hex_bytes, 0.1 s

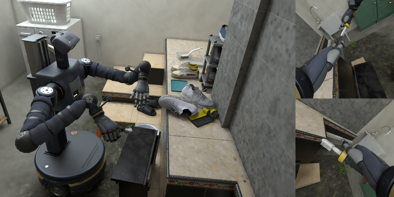R -121 732 779, 14 98 -15, 77 -21 -61, 0, tips 65 96 78, 21 42 88, 5 38 83, -11 38 76, -29 41 67. L -23 707 1088, -13 98 -14, -4 14 99, 30, tips 55 -104 74, 27 -143 97, 4 -154 102, -18 -145 98, -40 -123 85. Base. Camera 1564, 3 53 85, 100 -6 0

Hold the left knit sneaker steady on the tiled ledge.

800800800800800800FFF800800800800800800800800800800800800800800800800800800800800800B0880080080080080080080080080080080080080080080080080081F
